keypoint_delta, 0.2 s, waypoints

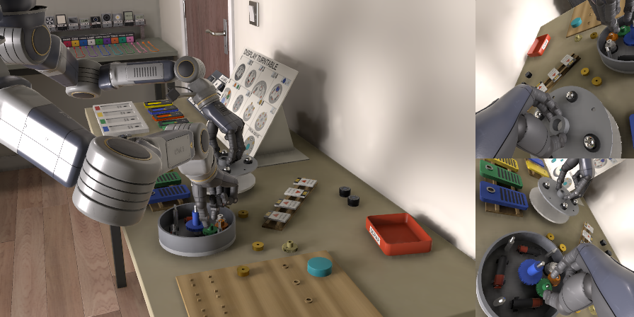R -68 537 1043, 0 100 0, 38 0 93, 11, tips 15 29 124, 15 65 125, 7 44 70, -10 41 64, -21 39 59. L -43 509 1315, 0 100 0, -81 0 58, 24, tips 15 -26 124, 23 -65 125, 6 -65 125, -10 -43 56, -22 -42 51. Base. Camera 596, -1 36 93, 100 2 0

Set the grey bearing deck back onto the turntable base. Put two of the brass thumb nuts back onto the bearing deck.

R500471500498499495501499504t500499500i500501500m499500502r500499501l500500501 L499476496511500491487499508t502471489i499513496m500516493r500500500l501501501 B500500500
